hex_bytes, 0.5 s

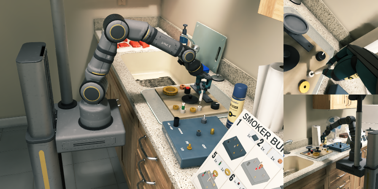R 297 581 1130, 0 100 0, 97 0 23, 1, tips 13 29 104, 14 49 105, 5 37 54. Base. Camera 1611, 2 47 88, 100 -4 0

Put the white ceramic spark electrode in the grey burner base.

5F370C70B7F57F7800FFF800800800800800800800800800800800800
